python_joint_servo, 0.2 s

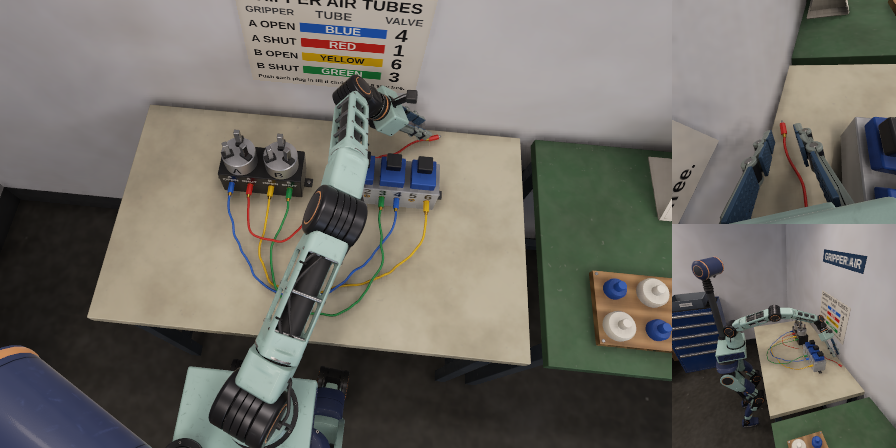R joints 22 64 28 54 105 -60 91, 758 -296 97, 26 -64 -72, -92 -39 1, 36. Torso joints 355. Base. Camera 13 -144 1186, 38 3 -92, 11 -99 1
arm.servo_j([0.389, 1.111, 0.491, 0.939, 1.826, -1.051, 1.586])
arm.gripper.move(0.036)
torso.move(0.355)
base.move(0.000, 0.000, 0.000)

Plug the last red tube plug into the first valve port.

arm.servo_j([0.376, 1.162, 0.470, 0.922, 1.802, -1.023, 1.630])
